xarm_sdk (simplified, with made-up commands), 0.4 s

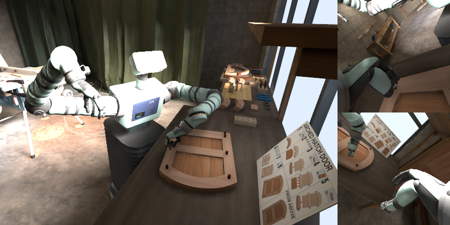R 401 -386 346, 0 0 -100, 96 29 0, 59, tips 12 3 104, 18 75 105, 3 75 105. L 472 -88 97, -5 -12 -99, 38 92 -13, 0, tips 17 -37 67, 15 -40 105, 5 -36 62. Base. Camera 1035 -587 641, -68 59 -43, 65 76 1
right.set_servo_cartesian([401.4, -386.3, 346.3, -179.9, 0.0, 107.0])
right.set_gripper_position(619)
right.move_thumb(12.5, 3.4, 104.4)
right.move_index(17.9, 74.7, 105.3)
right.move_middle(3.5, 74.7, 105.4)
left.set_servo_cartesian([471.7, -88.0, 97.3, -172.6, -0.2, 157.6])
left.set_gripper_position(0)
left.move_thumb(17.4, -36.9, 67.4)
left.move_index(14.7, -40.4, 104.6)
left.move_middle(5.1, -36.3, 62.1)
base.move(0.0, 0.0, 0.0)

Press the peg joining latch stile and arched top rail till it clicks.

right.set_servo_cartesian([401.1, -386.1, 346.1, -179.9, 0.0, 107.0])
right.set_gripper_position(613)
right.move_thumb(12.6, 2.9, 104.3)
left.set_servo_cartesian([511.1, -140.4, 76.0, -172.5, 0.4, 157.9])
left.move_thumb(18.1, -37.5, 68.0)
left.move_index(14.2, -40.9, 105.1)
left.move_middle(5.1, -36.3, 62.0)
base.move(-0.1, 0.1, 0.0)
